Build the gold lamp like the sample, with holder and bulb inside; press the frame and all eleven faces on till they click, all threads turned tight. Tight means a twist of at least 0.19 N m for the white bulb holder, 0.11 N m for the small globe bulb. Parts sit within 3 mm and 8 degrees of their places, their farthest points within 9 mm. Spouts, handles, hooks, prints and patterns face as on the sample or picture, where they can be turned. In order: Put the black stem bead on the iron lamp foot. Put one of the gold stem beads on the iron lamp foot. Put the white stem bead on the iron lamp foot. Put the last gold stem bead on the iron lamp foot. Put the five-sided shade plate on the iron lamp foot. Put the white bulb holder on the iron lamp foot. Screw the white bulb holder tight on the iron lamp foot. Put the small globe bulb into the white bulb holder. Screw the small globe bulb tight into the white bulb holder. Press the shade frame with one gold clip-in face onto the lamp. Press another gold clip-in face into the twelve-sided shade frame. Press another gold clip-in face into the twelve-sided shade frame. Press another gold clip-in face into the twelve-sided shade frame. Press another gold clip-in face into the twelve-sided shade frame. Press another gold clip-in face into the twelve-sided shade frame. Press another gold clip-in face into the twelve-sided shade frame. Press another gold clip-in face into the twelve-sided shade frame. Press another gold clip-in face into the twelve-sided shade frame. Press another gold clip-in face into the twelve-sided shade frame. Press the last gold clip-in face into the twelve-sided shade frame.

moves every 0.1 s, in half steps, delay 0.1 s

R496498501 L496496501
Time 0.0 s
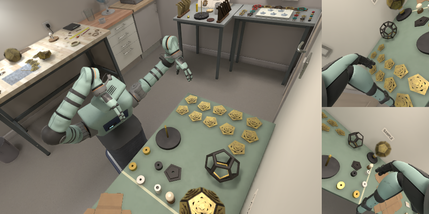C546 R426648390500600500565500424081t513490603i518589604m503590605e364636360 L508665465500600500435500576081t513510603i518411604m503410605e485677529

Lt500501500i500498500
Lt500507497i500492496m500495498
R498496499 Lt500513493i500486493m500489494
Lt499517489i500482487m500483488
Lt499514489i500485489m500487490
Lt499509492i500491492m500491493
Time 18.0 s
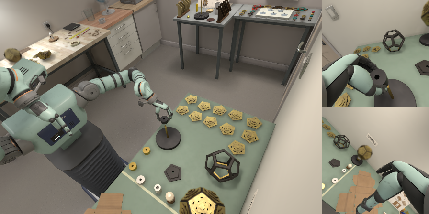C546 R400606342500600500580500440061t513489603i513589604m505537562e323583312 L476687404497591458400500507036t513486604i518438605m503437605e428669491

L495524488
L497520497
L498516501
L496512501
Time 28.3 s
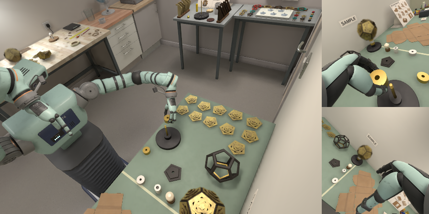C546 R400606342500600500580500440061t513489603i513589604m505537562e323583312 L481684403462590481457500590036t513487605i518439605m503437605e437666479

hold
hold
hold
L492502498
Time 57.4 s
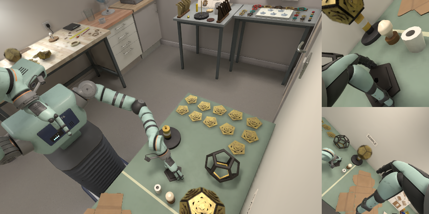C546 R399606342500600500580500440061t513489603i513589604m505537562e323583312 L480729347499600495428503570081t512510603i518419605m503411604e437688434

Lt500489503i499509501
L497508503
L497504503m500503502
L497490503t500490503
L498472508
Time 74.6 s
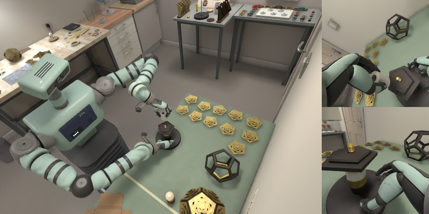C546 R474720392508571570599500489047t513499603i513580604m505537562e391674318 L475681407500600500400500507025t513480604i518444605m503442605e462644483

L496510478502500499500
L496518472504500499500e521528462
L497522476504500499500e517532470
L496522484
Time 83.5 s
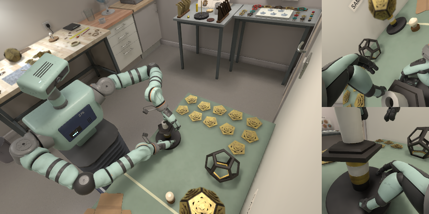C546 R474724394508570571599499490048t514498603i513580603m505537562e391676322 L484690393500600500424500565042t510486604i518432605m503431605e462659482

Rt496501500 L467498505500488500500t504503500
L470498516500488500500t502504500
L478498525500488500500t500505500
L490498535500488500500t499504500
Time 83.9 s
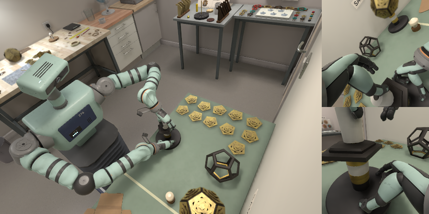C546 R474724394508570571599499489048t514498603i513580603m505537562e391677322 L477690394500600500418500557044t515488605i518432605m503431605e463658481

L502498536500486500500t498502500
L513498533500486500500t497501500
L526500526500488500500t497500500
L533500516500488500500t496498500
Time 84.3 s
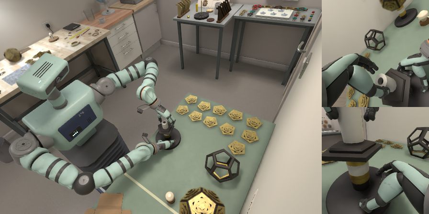C546 R474724394508570571599499490048t514498603i513580603m505537562e391677322 L479690402500600500413500549048t515493605i518432605m503431605e460653488

L535498502500488500500
Rt496501500 L532498489500488500500t499495500
L523500478500488500500t501495500
Rt496502501 L513498470500488500500
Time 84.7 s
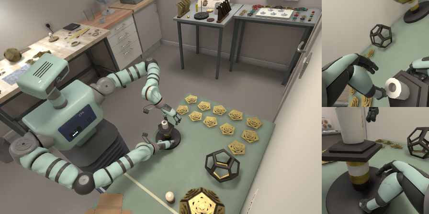C546 R474724394508570571599499490048t514498603i513580603m505537562e391676322 L486690402500600500408500540047t509491604i518432605m503431605e460653487

Ri497497501 L498498470500486500500t504497500
L485498473500486500500t504499500
Rt495503500 L475498480501488498500t504501500
Ri497498500 L467500490501488498500t504503500
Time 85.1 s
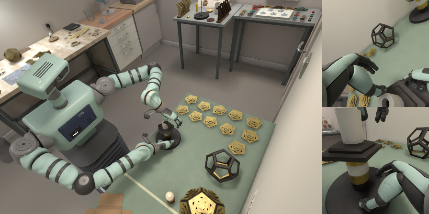C546 R474724394508570571599499489047t515498603i513579604m505537562e391677322 L485690396500600500405500531041t512485604i518432605m503431605e465656478

L467500505500488500500t502504500
L470498516500488500500t501505500
L478498527500486500500t499504500
L488498534499486502500
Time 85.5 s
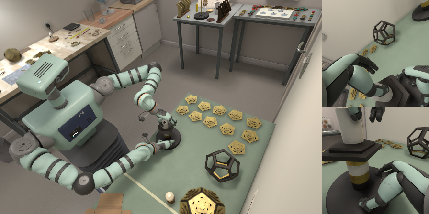C546 R474724394508570571599499489047t515499603i513580604m505537562e391677322 L479690397501600500402501522044t515489604i518432605m503431605e466654476

Ri497498499 L502500536499488502500t497502500
Rt495501500 L515500536500488500500
L525498528502488501500t497499500
Ri496497500 L528498517502488501500e498506506
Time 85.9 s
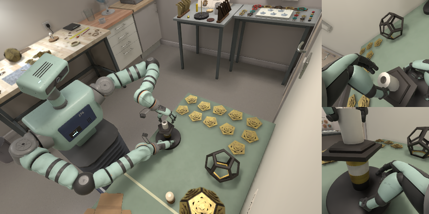C546 R474724394508570571599500490047t515499603i513581603m505537562e391676322 L480690405500600500401500512049t513493604i518432605m503431605e463650482

Rt496500499 L521498508t499496501e500508500
L506498502500498500500
Rt495501500 Lt501496500
Rt496502500
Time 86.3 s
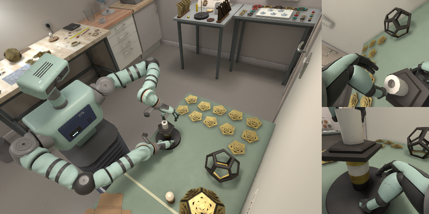C546 R474724394508570571599499489048t514498603i513580603m505537562e391677322 L483690406500600500400500507047t511491605i518432605m503431605e463650483

L503498497t501497500
L515498490
L525496484t502498500
L522496475
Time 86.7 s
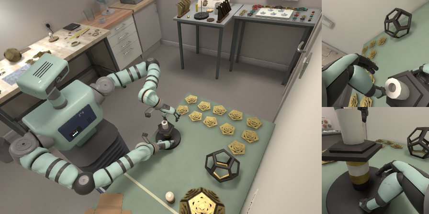C546 R474724394508570571599499490047t514499603i513580603m505537562e391677322 L485690405500600500400500508045t510489605i518432605m503431605e463651482

L513498468t504500500
Ri497497500 L501498467t504501500
L488498469t503502500
L478498477t501502500
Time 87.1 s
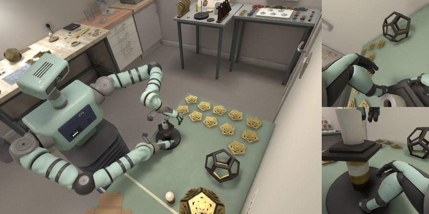C546 R474724394508570571599499490047t515498603i513580603m505537562e391677322 L487690399500600500400500507044t513488605i518432605m503431605e466654476

L473498486t499502500
L470498497
L468500509
L475498520
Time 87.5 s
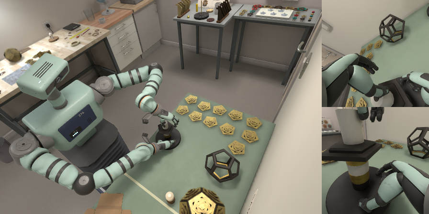C546 R474724394508570571599499490047t515498603i513580603m505537562e391677322 L481690396500600500400500507045t514490605i518432605m503431605e468653472

L483498528
L495498532t498500500
L507498533
Rt496501501 L521500527t497497500
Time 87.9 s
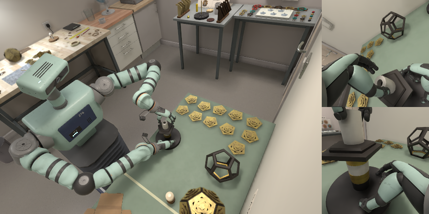C546 R474724394508570571599499490047t515499603i513580603m505537562e391677322 L478690402500600500400500507049t515493605i518432605m503431605e465651477

Rt496501501i497496501 L530500519t497495500
Rt496502501 L536498506t499493500
Rt495502500 L535498494t502492500e504518493
Rt497502500 L526498481t503493500
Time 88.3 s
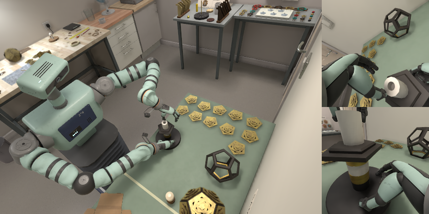C546 R474724394508570571599499489047t514499604i513580604m505537562e391676322 L485690405500600500400500508048t509492604i518432605m503431605e463650482

L519498472t504495500
Rt496503500 L506498466t504498500
Rt496503500 L494500469t504500500
Rt496504500 L483500474t501503500
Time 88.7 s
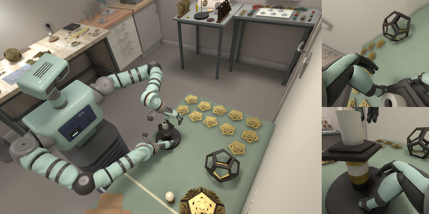C546 R474724394508570571599499489047t515499604i513580604m505537562e391677321 L488690399500600500400500507042t513486604i518432605m503431605e466654476

Ri496497499 L474498482
Rt497505500 L469498493t499503500
Ri496497499 L469498506
Rt497505500i496497500 L472498517
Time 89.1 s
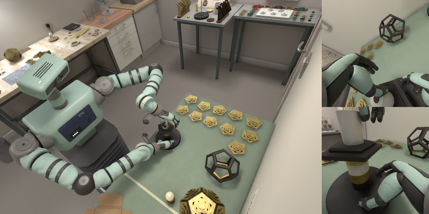C546 R474724394508570571599499490047t515499604i513580603m505537562e391677321 L482691396500600500400500507045t513489604i518432605m503431605e468654472

Rt497505500 L479498523
Rt497506500 L483498516t499501500
Ri496496500 L486500506t498500500i500503500m500503500
Rt497506500 L491504504i500505500m500505500
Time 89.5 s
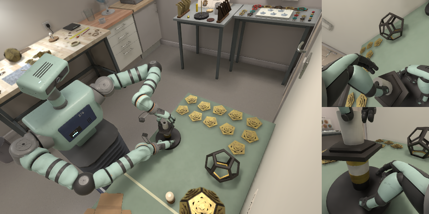C546 R474724394508570571599499490046t515500604i513581603m505537562e391677321 L477691399500600500400500507045t513489604i518432605m503432605e467652475

Rt497507500 L494508507i500505500m500505500
L495510509i500505500m500505500
Ri496495500 L495510509i500505500m500505500
L496506505i500505500m500505500
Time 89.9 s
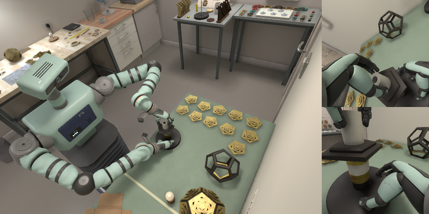C546 R474724394508570571599499490046t515500604i513581603m505537562e391677321 L476693401500600500400500507039t513489604i518438605m503438605e466652476

Rt497508500 Li500505500m500506500
Li500505500m500506500
Rt496508500 Lt500499500i500501500m500501499
Lt500491500i500504499m500503499
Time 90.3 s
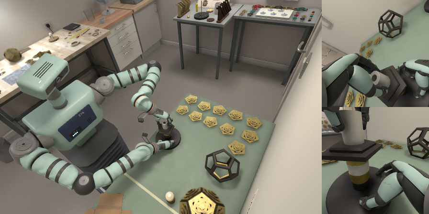C546 R474724394509570571599499489045t516501603i513580603m505537562e391677322 L476693401500600500400500507034t513489604i518443606m503442606e466652477

Rt496508500i497495501 Lt501480496i499511496m500506497
Lt503470492i499518494m501510496
L498498499500504500500t503473491i499519493m501511496
Rt496508499 L500498500500528500500t503471490i499521492m501514495
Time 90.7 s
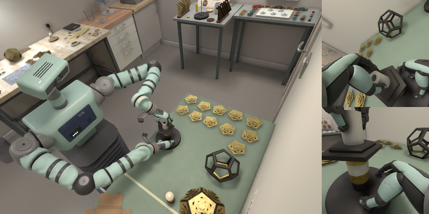C546 R474724394509570571599498489043t516502603i513579604m505537562e391677322 L475693401500600500400500508025t513481604i518444605m503443605e466652477

L500498500500554500500e476520547
Ri497497500 L498498499500566500500
L498498499500570500500m500512496
L498498499498570499500
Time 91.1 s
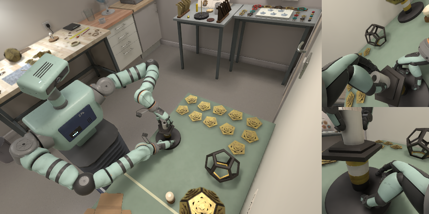C546 R475724394510570571599498489039t516506603i513579604m505537562e391678321 L475693401500600500411499546024t514482604i518445605m503444605e461655485

L500498500498568499500
L500498500500568500500t500470489
Rt496503500i497498500 L500498500500568500500
L500498500500568500500
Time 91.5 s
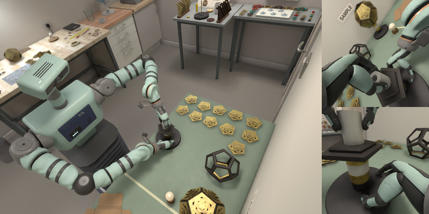C546 R474724394509570571599498489039t516507603i513579604m505537562e391678322 L475693401500600500447499585024t516482604i517445605m502445605e455652494

L500498500500568500500t497470489e499526502
L500498500498570499500
L499498502500570500500t494470489
L500498500501570498500
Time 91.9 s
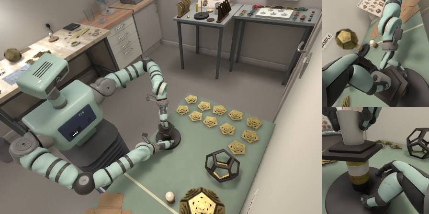C546 R474724394509570571599498489039t516507603i513579604m505537562e391677322 L475693401499600499496500600023t519482604i517445605m502446605e455656494

L500498500501566498500
Ri497498500 L500498500500542500500t491471489
hold
Ri497499500 Lt488471489i500521492
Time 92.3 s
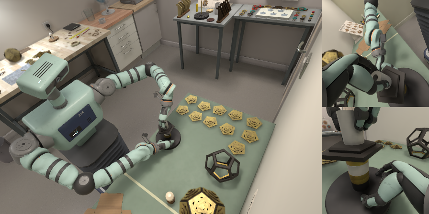C546 R475724394509570571599498489039t516507603i513579604m505537562e391677322 L475693401500600499532501595023t521481604i517445605m502447605e458662489

hold
Lt492477492i500516494m501507497
L500496500t496492498i500505498m501502499
Rt495502500 Lt500501500i499499500m500499500
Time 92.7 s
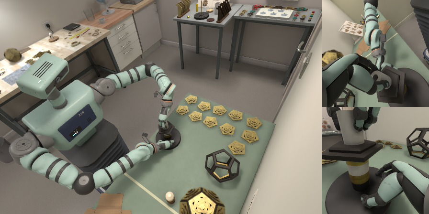C546 R474724394509570571599498489039t516507603i513580604m505537562e391677322 L475693401500600499532501595023t521481604i517445605m502447605e458662489

Li499499500m500499500
L498496499t499502500i499499500m500498500
Lt498502500i500498500m500498500
Ri497500500 L500496500t498503500i500497500m500496500
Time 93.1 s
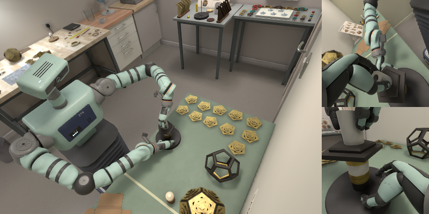C546 R475724394509570571599498489039t516507603i513579604m505537562e391677322 L475693401500600499532501595027t523484604i516442605m502445605e458662489

L500490500t494508500i501491500m500489500
Rt497501500 L499482498t493512500i501486500m501485500
L500466492t494508500i501489500
L500454479t496504500m501493500
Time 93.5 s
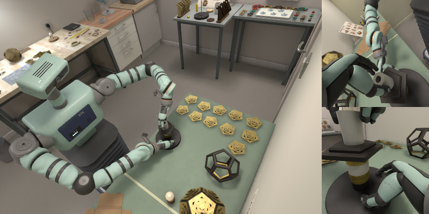C546 R475724394509570571599498489039t516507603i513579604m505537562e391677322 L475690401500600500533500594048t516492604i517431605m502432605e459660488

Rt495501500 L500460444500496500500
L500474408500494500500t498500500
Rt495501501i497500500 L500488392500494500500
L499500387500492500500
